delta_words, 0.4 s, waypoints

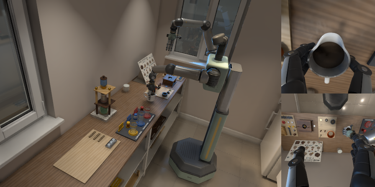R 366 637 2022, 0 100 0, -34 0 -94, 126, tips 0 -75 145, 23 74 147, 0 74 147, -23 74 147. L 209 1126 1827, 5 100 -2, -32 -1 -95, 80, tips 0 51 145, 23 -42 146, 0 -47 147, -23 -40 147. Base. Camera 1198, 5 52 85, 100 -9 0

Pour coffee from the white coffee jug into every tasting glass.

R right 0 L left 1 up 4 near 4 tipaway 0 close 15t500471497i500516498m500517499r500516498 B500500500
